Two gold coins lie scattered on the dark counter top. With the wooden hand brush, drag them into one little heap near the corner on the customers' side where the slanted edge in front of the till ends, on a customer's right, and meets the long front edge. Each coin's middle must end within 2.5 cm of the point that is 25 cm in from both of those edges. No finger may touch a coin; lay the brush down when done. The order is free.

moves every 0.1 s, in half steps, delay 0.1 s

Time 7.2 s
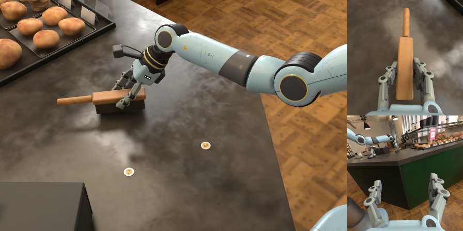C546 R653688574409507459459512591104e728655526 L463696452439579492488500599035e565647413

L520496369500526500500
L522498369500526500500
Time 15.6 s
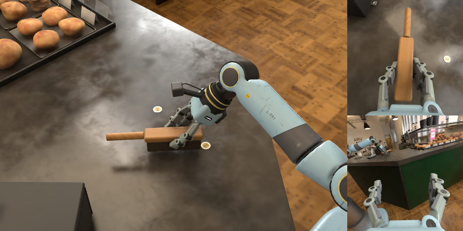C546 R653688573409507459460512591104e728655526 L497694421439579497495500600036e583661361

L463510601501532502500
L470522581501528502500
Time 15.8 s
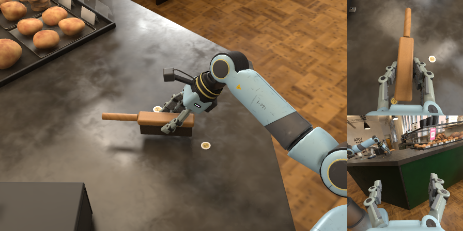C546 R653688574409507459460512591104e728655526 L493695433439579505508500600036e582663372

L482528549501518502500
L494524522
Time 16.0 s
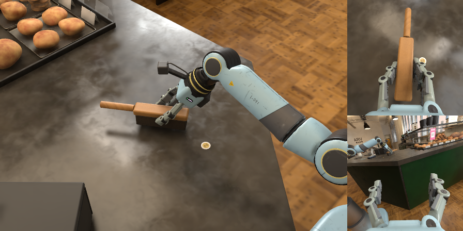C546 R653688574409507459460512591104e728655526 L490698441440579510517500599036e582664380

L500514504
L502504499
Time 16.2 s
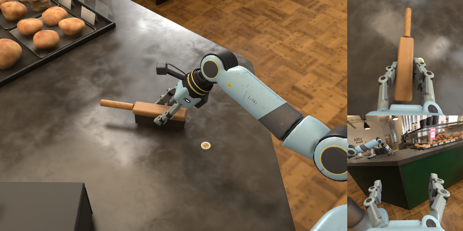C546 R653688574409507459460512591104e728655526 L490700442440579511518500598036e582665383

hold
hold
L504502514
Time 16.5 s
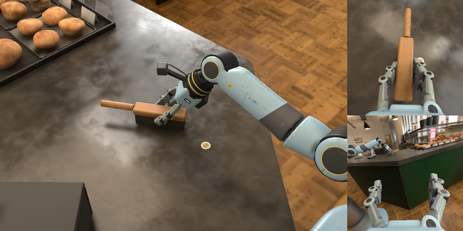C546 R653688574409507459460512591104e728655526 L490700442439579511518500598035e582665383

L507502532500502500500
L512500554500506500500
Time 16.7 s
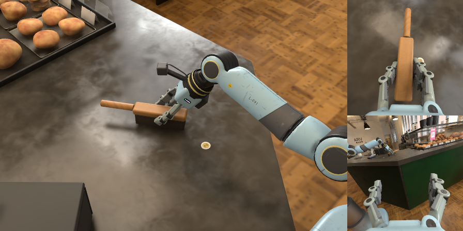C546 R653688573409507459459512591104e728655526 L490700443439579511518500598035e582665383

L515500570502512499500
L519500579502516499500
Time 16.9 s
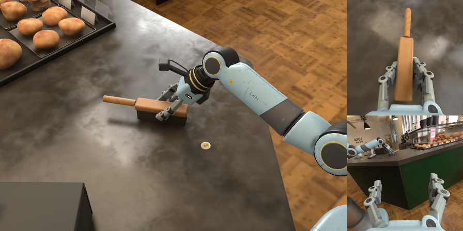C546 R653688573409507459460512591104e728655526 L491700448440579512520500598035e583666388

L522500580500516500500
L522500576500516500500
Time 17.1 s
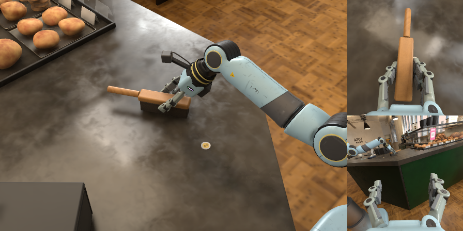C546 R653688574409507459460512591104e728655526 L493700456440579515525500597035e585666394

L520500567500516500500
L517500549500512500500
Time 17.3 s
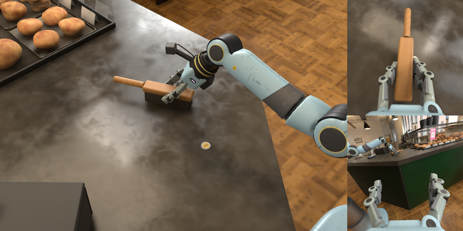C546 R653688573409507459460512591104e728655526 L496700464441579518530500595035e586666400

L513498529502506499500
L507484501502500499500
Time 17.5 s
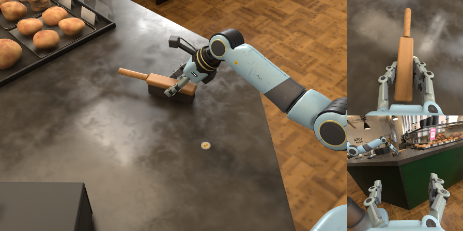C546 R653688574409507459460512591104e728655526 L497700470442579521535501594035e588666404

L507468471500494500500
L520466435500482500500
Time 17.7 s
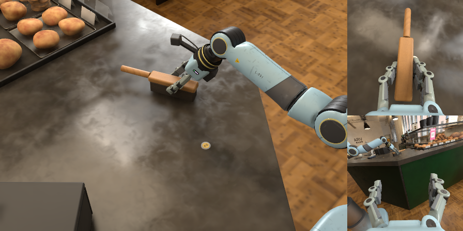C546 R653688574409507459460512591104e728655526 L498699471443579522535500594035e588666405

L533478405500470500500
L540490387500464500500
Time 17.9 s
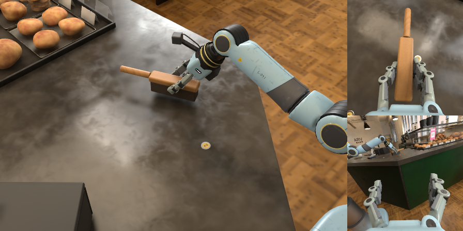C546 R653688574409507459459512591104e728655526 L500695465441579519530500595035e589667400

L540496380500464500500
L539500379500464500500
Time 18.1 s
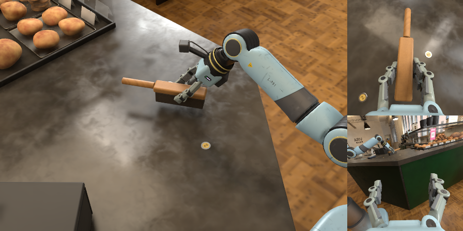C546 R653688574409507458459512591104e728655526 L504694454439579512519500598035e592670392

L537502379499462498500
L539500379497462499500
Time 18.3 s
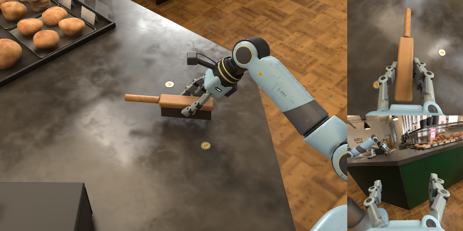C546 R653688574409507458459512591104e728655526 L508694442438579505506499600035e594670382

L538502381497464499500
L536512391500468500500
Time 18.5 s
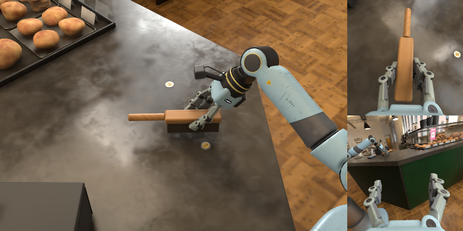C546 R653688574409507458459512591104e728655526 L512694429439579496493499600035e595669372

L530524409500472500500
L518530442499480498500
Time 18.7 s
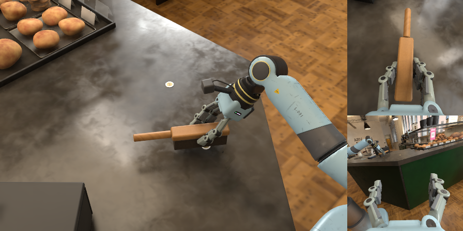C546 R653688573409507458459512591104e728655526 L515695418439579489482499598035e595666361

L508526473
L503516492
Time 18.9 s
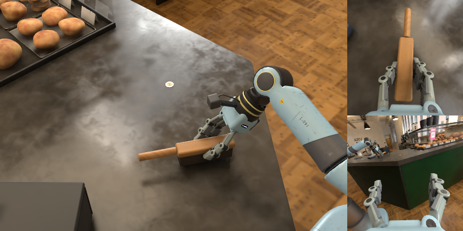C546 R653688573409507459459512591104e728655526 L517698411440579485474499597035e596665355

hold
hold
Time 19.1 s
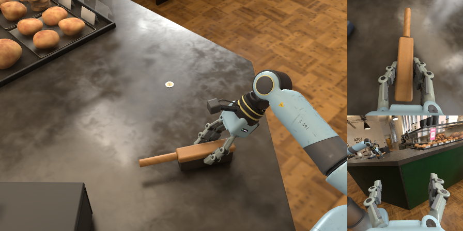C546 R653688574409507459460512591104e728655526 L518700410441579484473500596035e597665355

hold
L496504515
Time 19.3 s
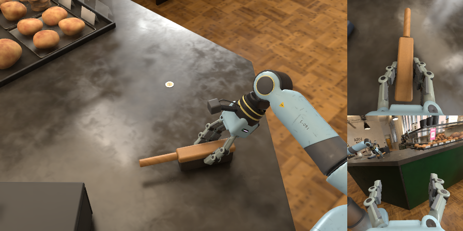C546 R653688573409507459460512591104e728655526 L518700410441579484473500596035e597665355

L491504534500498500500
L483502557500496500500
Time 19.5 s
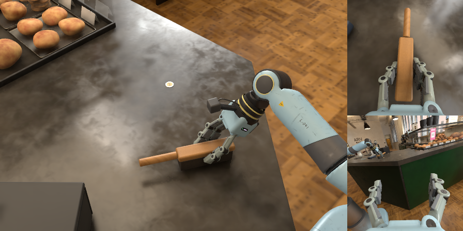C546 R653688573409507459459512591104e728655526 L517700412441579483473500596035e597665356

L480502574500492500500
L476502585502490499500
